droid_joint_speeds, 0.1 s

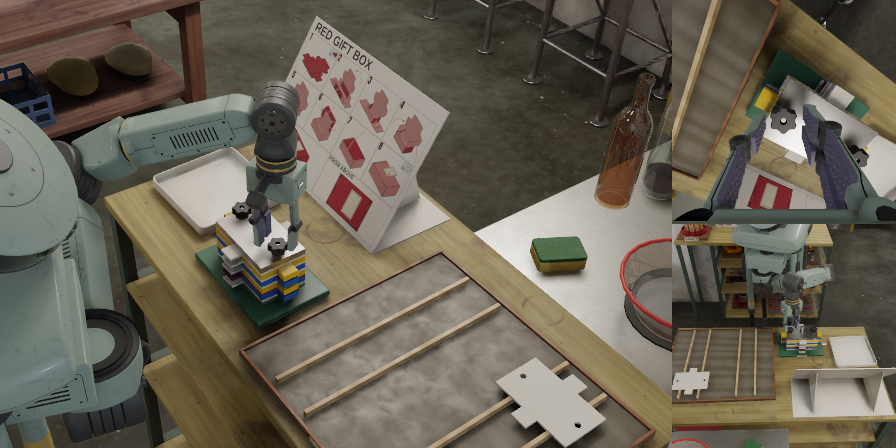R joints -96 110 61 108 61 109 109, 545 235 143, 0 0 -100, -75 66 0, 43. Torso joints 558. Base. Camera 275 -860 1126, 24 72 -65, 95 -30 3

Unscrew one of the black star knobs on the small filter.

[-0.01, -0.06, 0.05, 0.09, 0.05, -0.06, -0.03, 0.64, 0.000, 0.000, 0.000, 0.00]
